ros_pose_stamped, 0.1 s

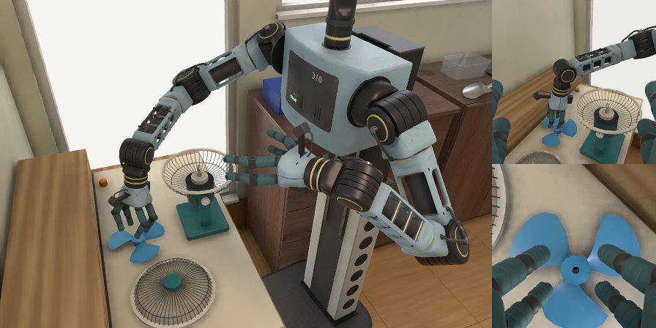R 574 -109 81, 22 15 -97, 56 -83 0, 38, tips 18 -27 131, 19 27 131, -19 27 131, -19 -27 131. L 361 158 425, 39 -91 -15, -92 -39 -4, 112, tips 19 66 131, 19 -66 131, -19 -66 131, -19 66 131. Base. Camera 692 728 883, -39 -71 -59, -88 47 2
right_pose: {position: {x: 0.5740, y: -0.1090, z: 0.0806}, orientation: {x: -0.947, y: -0.293, z: -0.126, w: 0.038}}
right_gripper: {position: 0.0379}
right_thumb: {thumb_x: 0.0183, thumb_y: -0.0270, thumb_z: 0.1308}
right_index: {index_x: 0.0186, index_y: 0.0272, index_z: 0.1309}
right_middle: {middle_x: -0.0186, middle_y: 0.0267, middle_z: 0.1314}
right_ring: {ring_x: -0.0186, ring_y: -0.0270, ring_z: 0.1308}
left_pose: {position: {x: 0.3607, y: 0.1579, z: 0.4251}, orientation: {x: 0.624, y: -0.432, z: 0.551, w: 0.347}}
left_gripper: {position: 0.1117}
left_thumb: {thumb_x: 0.0186, thumb_y: 0.0661, thumb_z: 0.1310}
left_index: {index_x: 0.0186, index_y: -0.0662, index_z: 0.1310}
left_middle: {middle_x: -0.0186, middle_y: -0.0662, middle_z: 0.1310}
left_ring: {ring_x: -0.0186, ring_y: 0.0662, ring_z: 0.1310}
base: {forward: 0.0000, left: 0.0000, turn_left: 0.000}

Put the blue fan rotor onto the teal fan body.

right_pose: {position: {x: 0.5756, y: -0.1086, z: 0.0650}, orientation: {x: -0.947, y: -0.293, z: -0.126, w: 0.038}}
right_gripper: {position: 0.0383}
right_thumb: {thumb_x: 0.0183, thumb_y: -0.0271, thumb_z: 0.1313}
right_index: {index_x: 0.0186, index_y: 0.0275, index_z: 0.1310}
right_middle: {middle_x: -0.0186, middle_y: 0.0271, middle_z: 0.1315}
right_ring: {ring_x: -0.0186, ring_y: -0.0272, ring_z: 0.1313}
base: {forward: 0.0000, left: 0.0001, turn_left: 0.000}
